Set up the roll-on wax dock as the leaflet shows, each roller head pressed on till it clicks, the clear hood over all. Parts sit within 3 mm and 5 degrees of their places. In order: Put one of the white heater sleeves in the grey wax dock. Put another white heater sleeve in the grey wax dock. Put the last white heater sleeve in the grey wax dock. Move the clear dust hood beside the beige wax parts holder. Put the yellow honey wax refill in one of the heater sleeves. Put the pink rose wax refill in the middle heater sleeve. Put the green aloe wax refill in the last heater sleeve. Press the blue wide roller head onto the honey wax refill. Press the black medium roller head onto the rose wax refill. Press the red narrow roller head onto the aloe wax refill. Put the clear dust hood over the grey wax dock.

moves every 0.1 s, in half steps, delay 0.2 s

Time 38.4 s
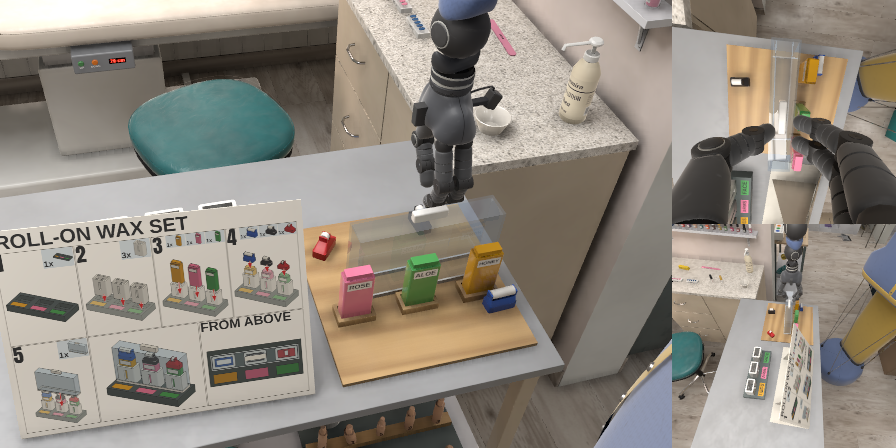C544 R545689464502600496531495405022t500477676i515521678m485521678e629553509

hold
hold
hold
hold
R497498497
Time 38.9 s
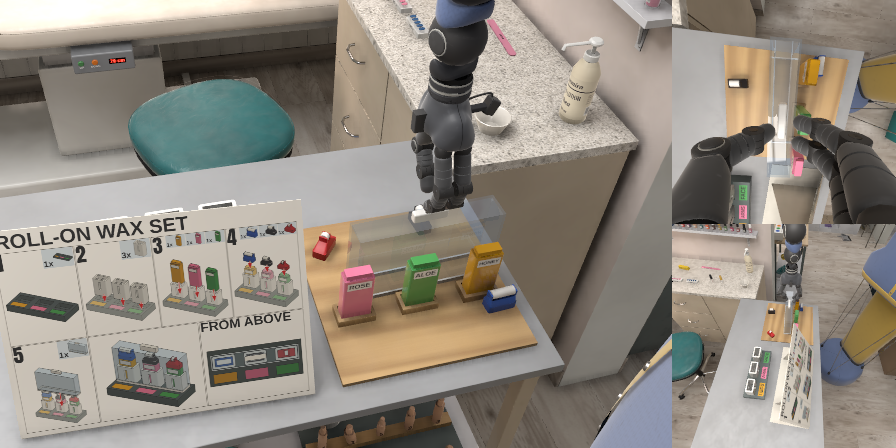C544 R546689463502600496531495405022t500477676i515521678m485521678e629553509

hold
hold
hold
R503518497
R504538498499500502500
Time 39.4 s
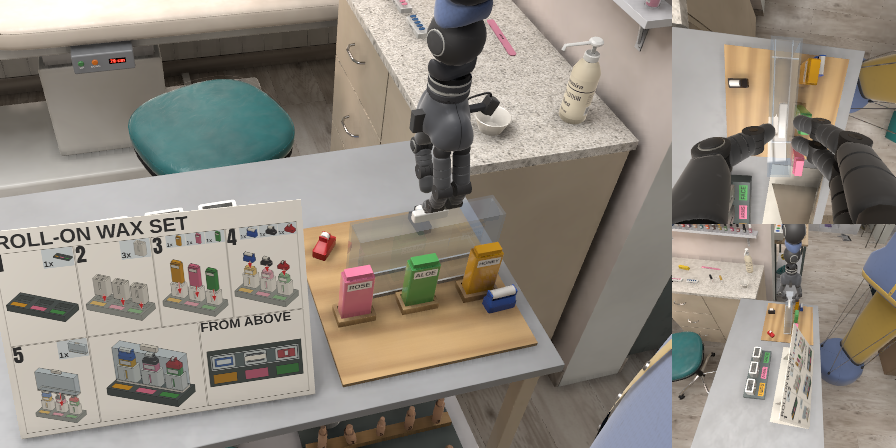C544 R545689463502600496531495405022t500477676i515521678m485521678e629553509

R503544500
R503536500t500504500i500495500m500495500e508540509
R500520497t500505500e509532508
Ri500494500m500494500
R501500496t500504501i500494500m500494500
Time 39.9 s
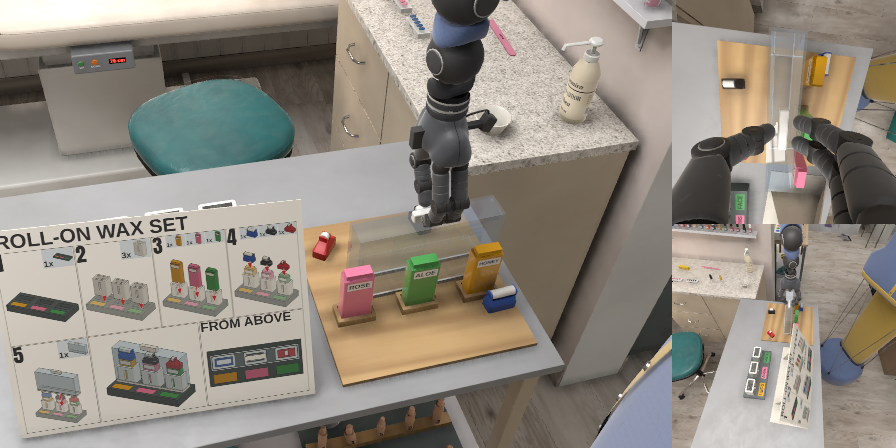C544 R546699464502600495531495405018t500479676i515519678m485520678e629562511

R501500496t500504501i500494500m500494500
Rt500502499i500498499m500498499
Rt500507497i500494497m500494497
Rt500512494i500490495m500490495
R500496497t500514494i500489495m500489495
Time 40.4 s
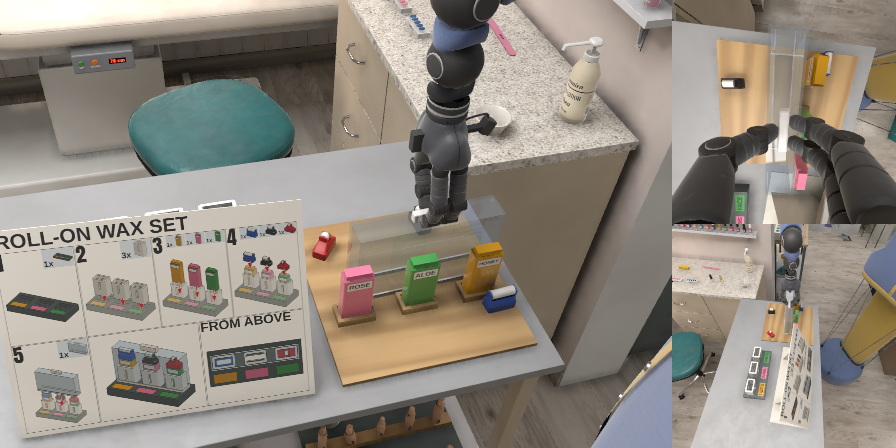C544 R546699464501600495531495405011t500482677i515515679m485515679e628562511

R500474500t500514494i500488495m500488495
R498448506m500489496
R489438525i500489496
R476442548e518470494
R469460569e505478494
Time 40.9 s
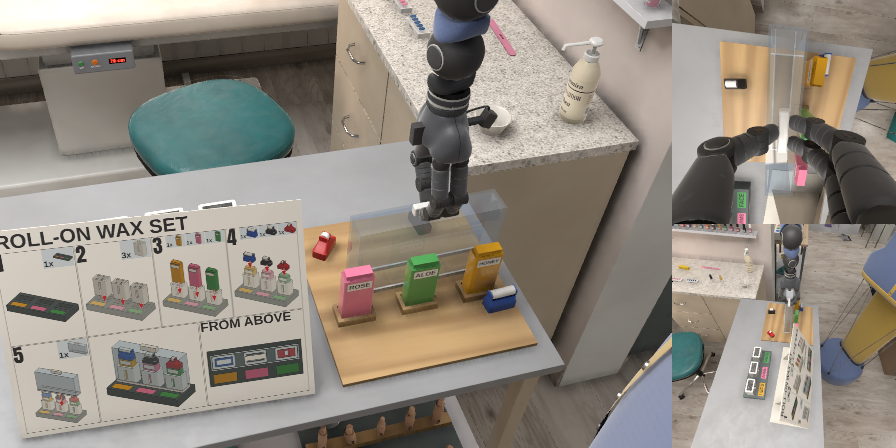C544 R545693465501600495531495405009t500483676i515514678m485514678e632558510

R466480576e501492498
R464490580e493500499
R464490580e486498498
R467490577
R467490577503500500500
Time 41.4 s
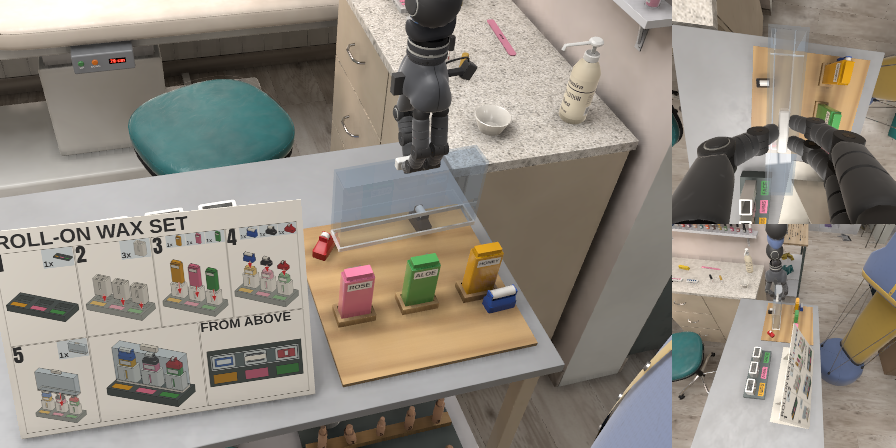C544 R537686486502600494531494405009t500483676i515514678m485514678e630554509

R467490577
R466494576
R472510566e469510499
R478528553
R487538531
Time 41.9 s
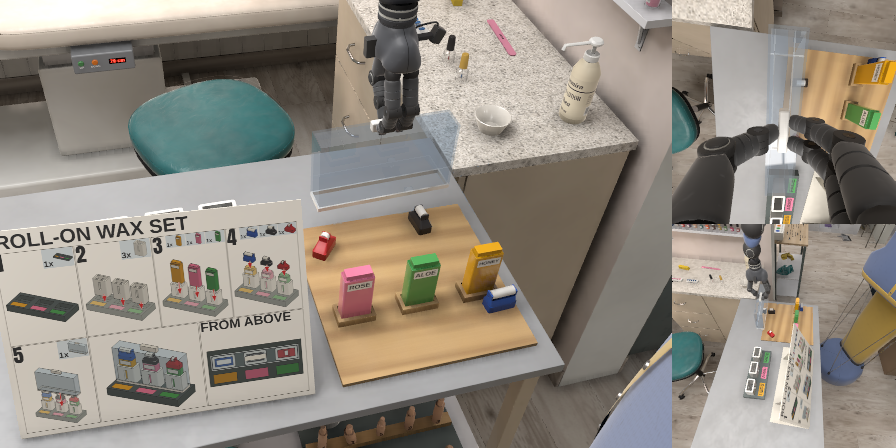C544 R527687510502600495531494405009t500483676i515514678m485514678e624555509

R494538513
R500522500
hold
hold
hold
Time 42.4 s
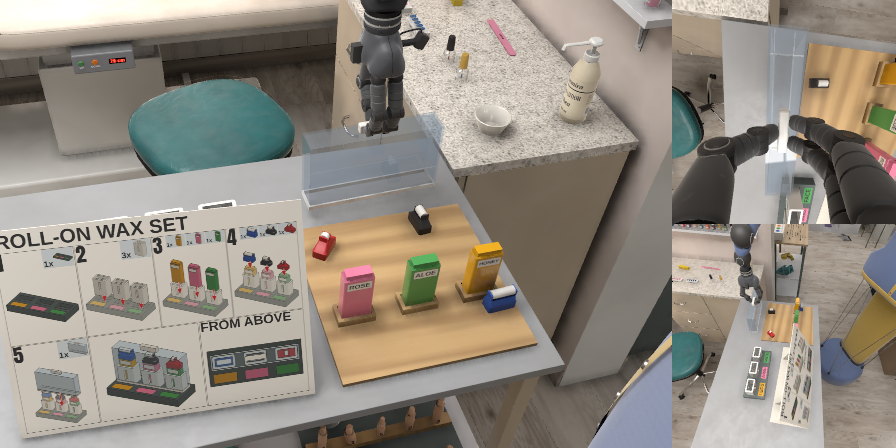C544 R525695515502600495531495405009t500483676i515514678m485514678e621560510

R500510497
R498524499e495536506
R500528497e501548508
R500524497e498538506
R501512496
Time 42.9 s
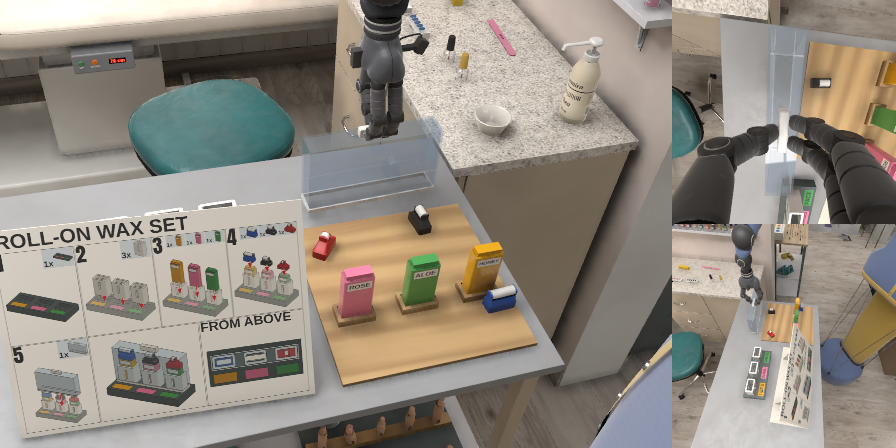C544 R525698515502600495531495405009t500483676i515514678m485514678e621565511

R501500496t500510496i500492497m500492497
R501500496t500503499i500497499m500497499
Rt500499500i500501500m500501500
Rt500498500i500502500m500502500
Rt500497500i500504500m500504500
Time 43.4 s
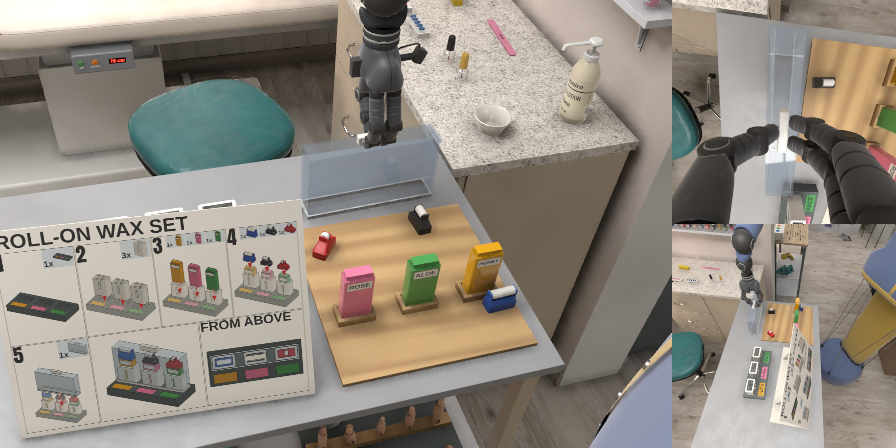C544 R525701515502600496531495405010t500482676i515514678m485514678e621567511

Rt500496500i500504500m500504500
hold
Rt500496501
Rt500496501
Rt500496501
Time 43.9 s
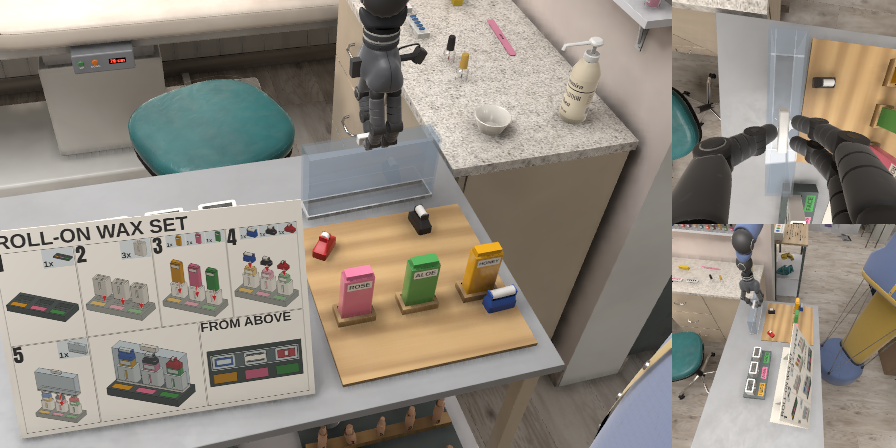C544 R525701515502600496531495405017t500480675i515519678m485519678e621567511

hold
hold
R500496497t500497501
R501476496
R506456490t500495501i500506500m500506500
R526454464t500495500i500508500m500508500
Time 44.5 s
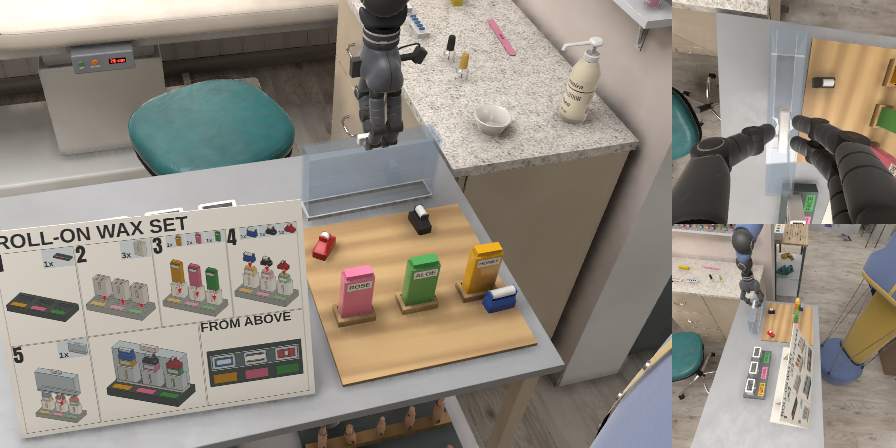C544 R525701514502600495531495405021t500476676i515520678m485520678e621566511

R549466434t500496500
R566482415e558494503
R570494407500502500500e557498502
R571502403e554506502
R571504403498502499500e551512502
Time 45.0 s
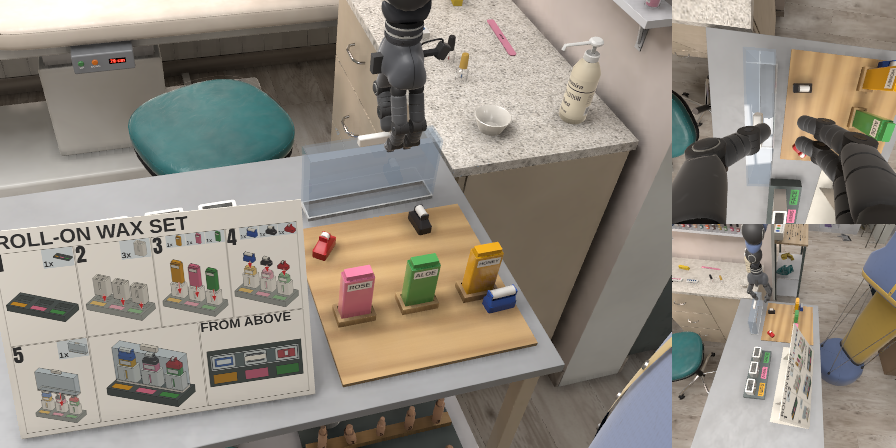C544 R536693500501600496531496405034t500471677i515527678m485527678e635562511

R571502403498502499500e550510501
R573504401e545512500
R571502403500502500500e543512500
R571504406e540514500
R568512410498502499500e527518500
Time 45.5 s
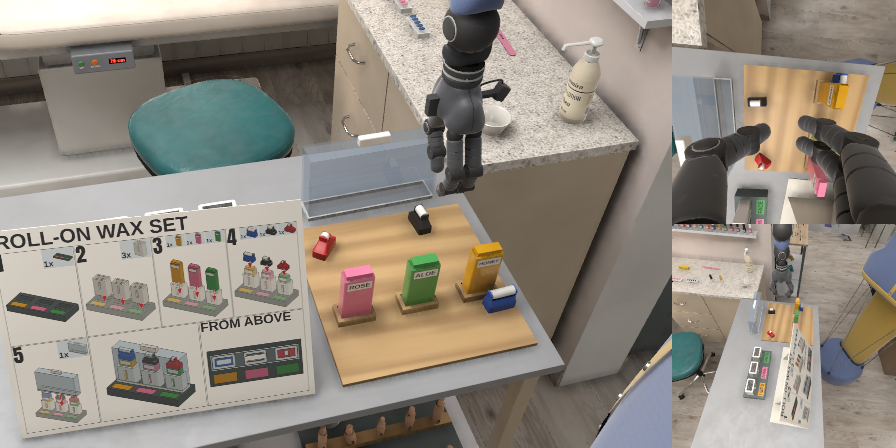C544 R558694472501600497529497404034t500471677i515528678m485527678e647564511

R557522422e517524502
R534532452e506528502
R511538481
R501526496
hold
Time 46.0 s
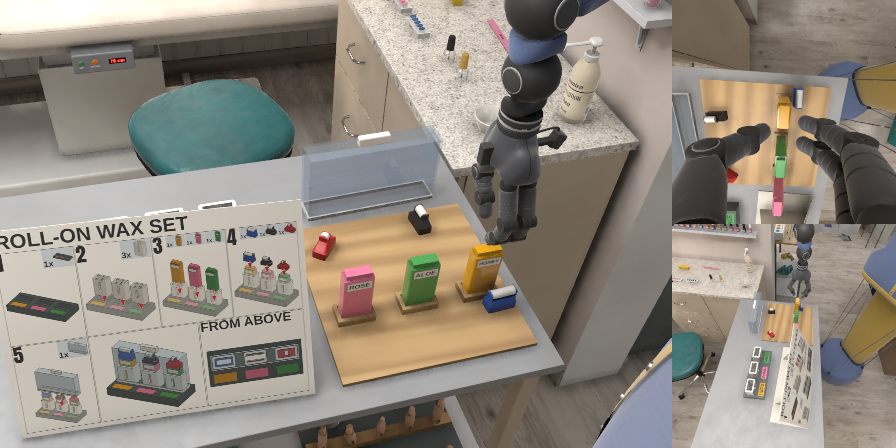C544 R570700456501600497528497404034t500471677i515528678m485528678e649570512

hold
hold
hold
R501514498
R502532501
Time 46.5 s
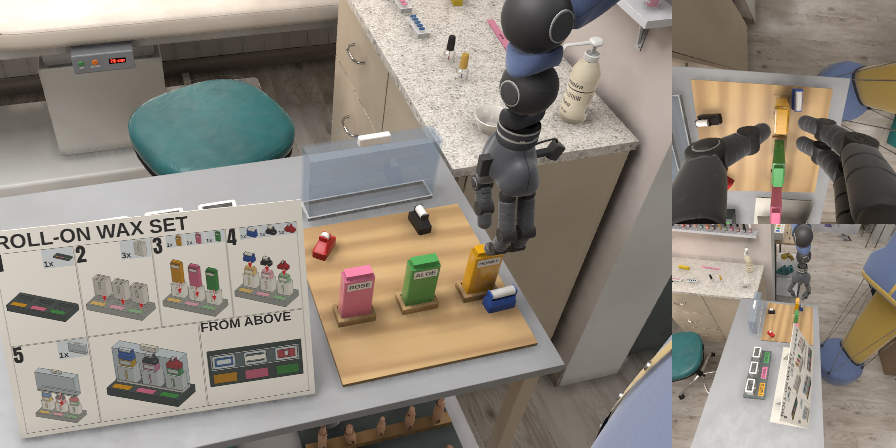C544 R570702456501600496528496404034t500471677i515528678m485528678e649571512

R502540501502500501500
R500540500
R500536497
R501528496t500504500i500495500m500495500
R500514497t500508500i500493500m500493500e513524501
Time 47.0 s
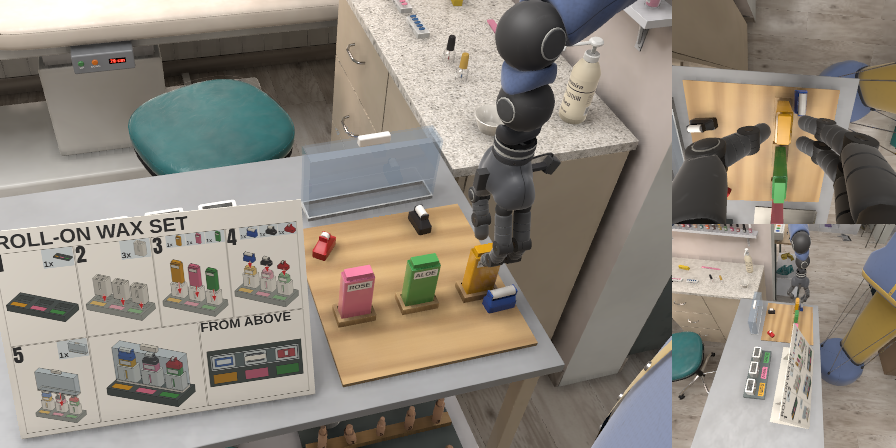C544 R570712457501600497528497404034t500471677i515528678m485528678e648578513

R500504497t500507498i500494498m500494498
Rt500502500i500497500m500497500
hold
Rt500510497i500492498m500493498
Rt500520492i500485494m500485494
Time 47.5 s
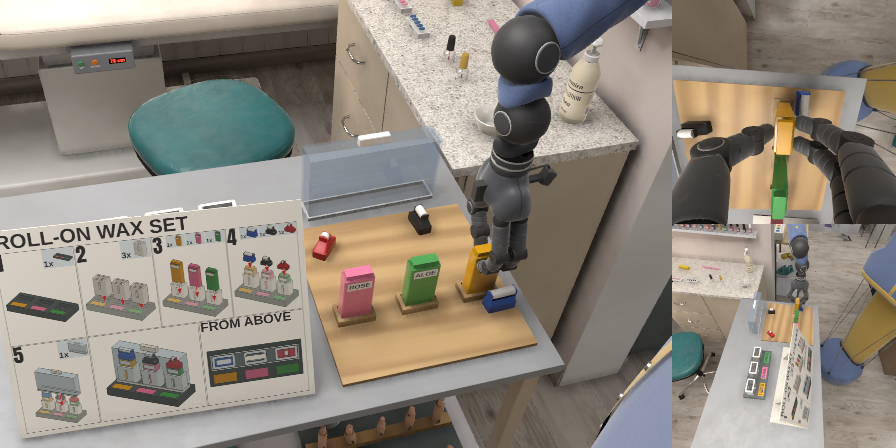C544 R570715457501600497528497404024t500476676i515522678m485522678e648581513

Rt500527488i500480492m500480492
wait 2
Rt500524489i500480492
hold
R498492496
R498470496
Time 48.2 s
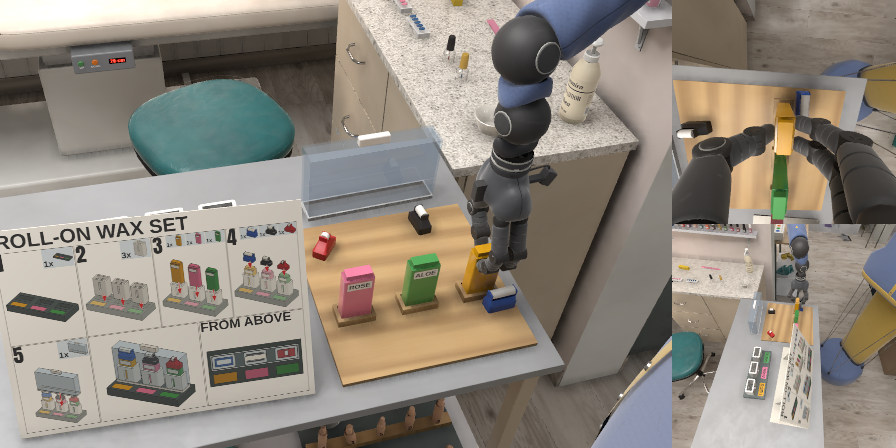C544 R570715457501600497528497404019t500479676i515520677m485520677e648581513

R500440497
R497406497e525448493
R488384495e521432491
R463378497e495428490
R439388500e470430492
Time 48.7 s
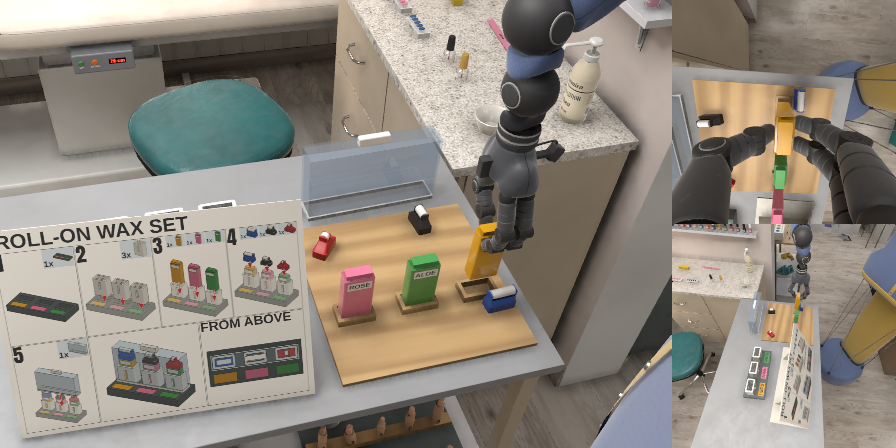C544 R569694457500600497528497404019t500479676i515520677m485520677e652570512

R408410502e434440493
R387436502e410454493
R375460503e397470493
R371474505e394480490
R371480502e394488487
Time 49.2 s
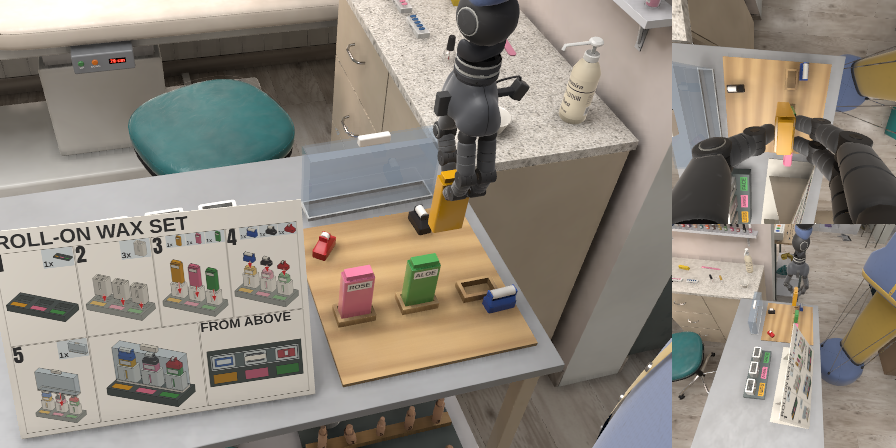C544 R544676458501600497528497404019t500479676i515520677m485520677e631554509

R371482502e395492483
R371482502e395494478
R373482503e400496474
R371482505500500503500e400498469
R370482503e398500465
